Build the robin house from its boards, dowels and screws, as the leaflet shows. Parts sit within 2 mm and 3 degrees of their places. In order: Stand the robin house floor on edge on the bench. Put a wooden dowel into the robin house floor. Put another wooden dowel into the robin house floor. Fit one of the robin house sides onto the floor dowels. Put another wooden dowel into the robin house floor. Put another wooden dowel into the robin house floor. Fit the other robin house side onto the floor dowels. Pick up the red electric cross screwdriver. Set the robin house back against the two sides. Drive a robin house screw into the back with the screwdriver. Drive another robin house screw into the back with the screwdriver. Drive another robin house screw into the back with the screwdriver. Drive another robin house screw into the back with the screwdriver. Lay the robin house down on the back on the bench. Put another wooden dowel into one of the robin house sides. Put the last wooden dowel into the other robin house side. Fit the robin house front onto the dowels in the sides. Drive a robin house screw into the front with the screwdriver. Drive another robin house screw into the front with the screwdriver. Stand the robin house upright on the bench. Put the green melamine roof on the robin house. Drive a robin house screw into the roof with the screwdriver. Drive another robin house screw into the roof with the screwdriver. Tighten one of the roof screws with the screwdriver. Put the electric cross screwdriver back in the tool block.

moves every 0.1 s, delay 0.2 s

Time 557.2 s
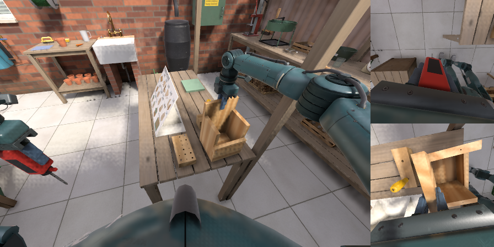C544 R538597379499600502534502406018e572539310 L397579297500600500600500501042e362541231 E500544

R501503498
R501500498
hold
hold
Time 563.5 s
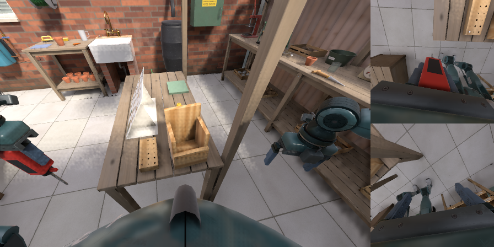C544 R579602305500600498599500483110e629540251 L397580297500600500600500501042e361541231 E500544

B503477504
B503481503
B502485502
B502489501
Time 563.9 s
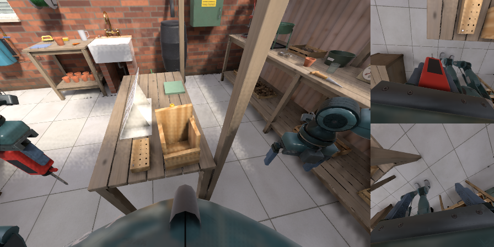C544 R579602305500600498599500483110e629540251 L397580297500600500600500501042e361541231 E500544

B501494501
B501497501
B500497502
B501493504
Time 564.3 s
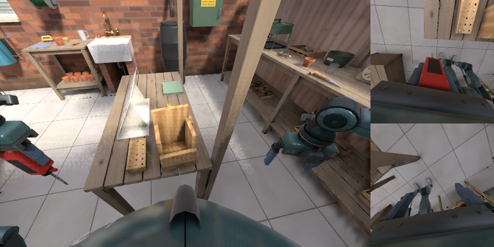C544 R579602305500600498599500483110e630540251 L397580297500600500600500501042e362541231 E500544

B501489507
B502484510
B503480513
B504476515
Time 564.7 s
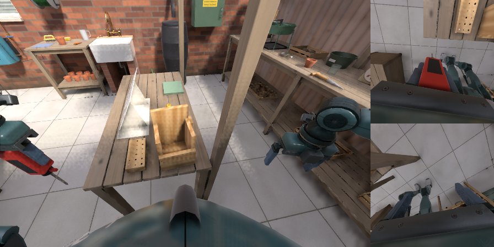C544 R579602305500600498599500483110e630540251 L397580297501600500600499501042e362541232 E500544

B504473517
B504470519
B504467521
B505465522
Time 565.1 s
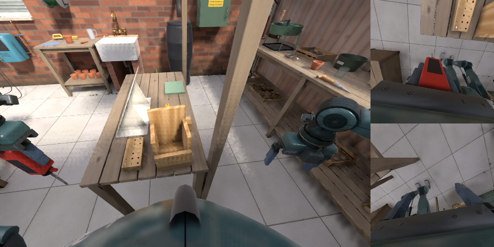C544 R579602305500600498599500483110e629540250 L397580297501600500600499501042e361541232 E500544

B505464523
B506463524
B506462524
B506461524
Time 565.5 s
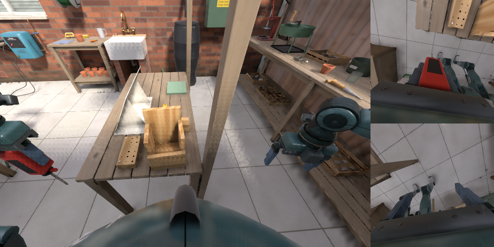C544 R579602305500600498599500483110e629540250 L397580297500600500600500501042e361541232 E500544

B506460525
B505462524
B505463524
B505464523
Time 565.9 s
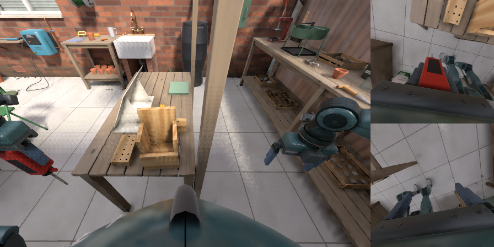C544 R579602305500600498599500483110e628540250 L397580297500600500600500501042e360541232 E500544

B505465522
B505468520
B504471519
B504475516
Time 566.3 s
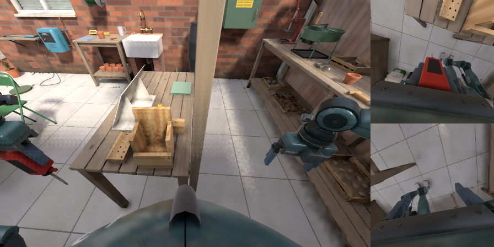C544 R579602305500600498599500483110e629540250 L397580297500600500600500501042e361541232 E500544

B503478514
B503481512
B502485510
B501490507
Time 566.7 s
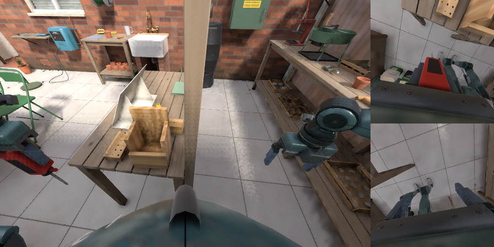C544 R579602305500600498599500483110e630540251 L397580297500600500600500501042e361541232 E500544

B500494504
hold
B500497503
B501493507
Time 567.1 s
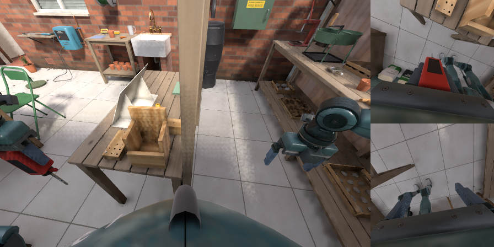C544 R579602305500600498599500483110e630540251 L397580297500600500600500501042e362541231 E500544

B501488511
B501484515
B501480520
B501477524
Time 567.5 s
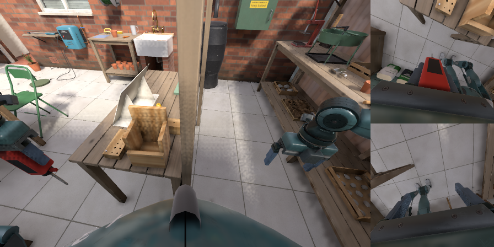C544 R579602305500600498599500483110e630540251 L397580297501600500600499501042e362541232 E500544

B501473527
B501470530
B502467533
B502465535
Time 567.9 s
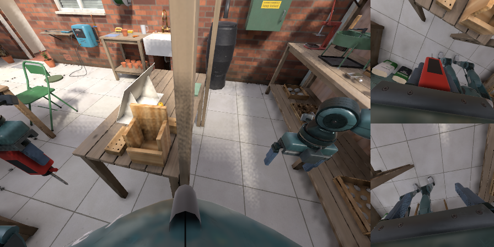C544 R579602305500600498599499483110e629540250 L397580297501600500600499501042e361541233 E500544

B503463538
B503463538
B503461539
B502461540
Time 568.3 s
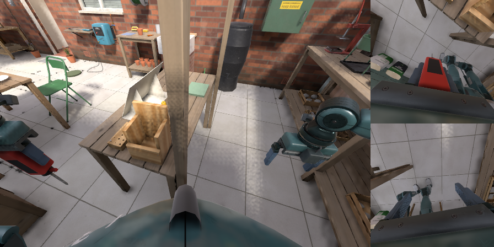C544 R579602305500600498599500483110e629540249 L397580297500600500600500501042e361541233 E500544

B502461540
B502461539
B502463537
B502465536
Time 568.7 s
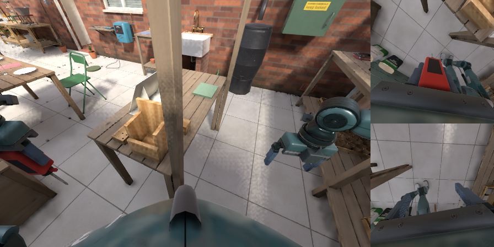C544 R579602305500600498599500483110e629540250 L397580297500600500600500501042e361541233 E500544

B502467534
B502469532
B502472528
B502475525
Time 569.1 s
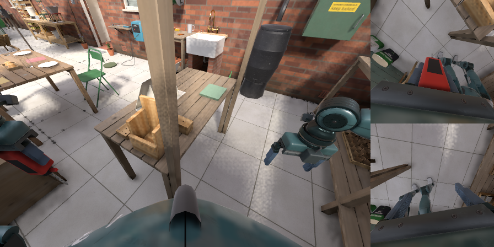C544 R579602305500600498599500483110e629540250 L397580297500600500600500501042e361541233 E500544

B501479521
B500483517
B500487513
B500492509
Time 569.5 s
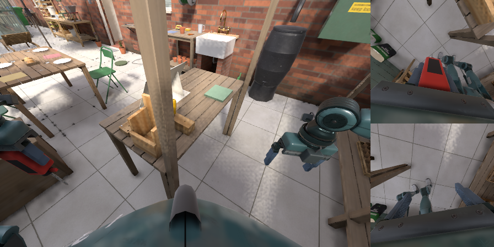C544 R579602305500600498599500483110e630540251 L397580297500600500600500501042e362541232 E500544

B500496504
B501498502
B501496504
B501491509
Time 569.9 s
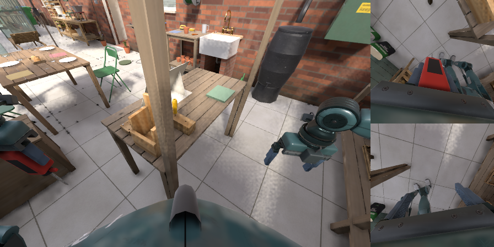C544 R579602305500600498599500483110e630540251 L397580297500600500600500501042e362541231 E500544

B501487513
B502483517
B503479520
B504475524
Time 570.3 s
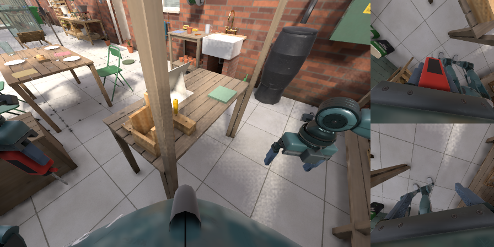C544 R579602305500600498599500483110e630540251 L397580297500600500600500501042e362541232 E500544

B504472527
B504470530
B505467533
B505466535
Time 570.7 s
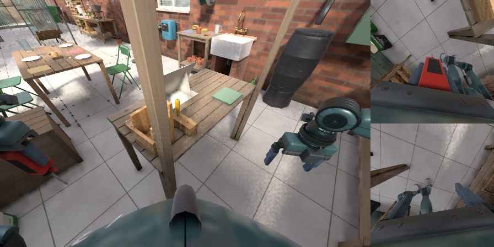C544 R579602305500600498599500483110e629540250 L397580297500600500600500501042e361541232 E500544

B506463537
B506462538
B506461539
B506461539
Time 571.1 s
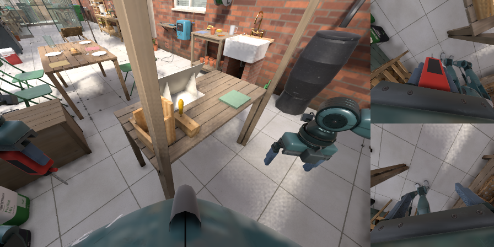C544 R579602305500600498599500483110e629540249 L397580297501600500600499501042e361541233 E500544

B506461539
B506462539
B506463538
B506464536
